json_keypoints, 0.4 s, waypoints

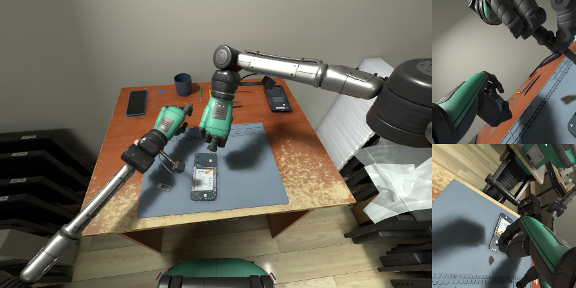R 466 -7 844, 11 10 -99, -98 17 -9, 0, tips 12 38 124, 21 48 122, 4 55 123, -9 33 67, -19 34 62. L 583 95 825, 73 -26 -63, -52 38 -76, 10, tips 17 -29 107, 18 -65 108, 6 -43 74, -10 -40 66, -21 -40 60. Base. Head 0 44. Camera 148 0 1259, 60 0 -80, 0 -100 0
{"right": {"points": [453.3, -19.4, 962.7, 475.8, -8.6, 844.9, 456.2, -5.3, 843.1], "thumb": [12.1, 38.2, 124.5], "index": [20.6, 47.9, 122.4], "middle": [4.1, 54.5, 123.0], "ring": [-8.8, 32.6, 67.2], "little": [-19.3, 34.1, 62.4]}, "left": {"points": [495.8, 126.5, 900.9, 575.4, 101.2, 813.3, 591.3, 89.6, 836.5], "thumb": [17.3, -28.9, 106.6], "index": [17.8, -65.4, 108.1], "middle": [5.9, -43.2, 73.9], "ring": [-9.7, -39.9, 65.8], "little": [-20.9, -39.5, 59.5]}, "base": [0.0, 0.0, 0.000], "head": [0.003, 0.766]}

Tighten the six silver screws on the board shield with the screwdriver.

{"right": {"points": [452.5, -18.8, 961.1, 475.7, -8.9, 843.3, 455.8, -4.4, 841.6], "thumb": [11.0, 46.1, 121.7], "index": [20.3, 46.6, 122.0], "middle": [4.7, 49.0, 120.3], "ring": [-9.0, 32.6, 66.8], "little": [-18.3, 34.2, 62.6]}, "left": {"points": [495.8, 126.5, 900.7, 575.4, 101.2, 813.3, 591.3, 89.6, 836.3], "thumb": [17.3, -28.4, 106.8], "index": [17.8, -64.7, 108.0], "middle": [5.8, -43.3, 74.1], "ring": [-9.7, -40.3, 65.1], "little": [-20.7, -39.5, 59.7]}, "head": [0.004, 0.766]}
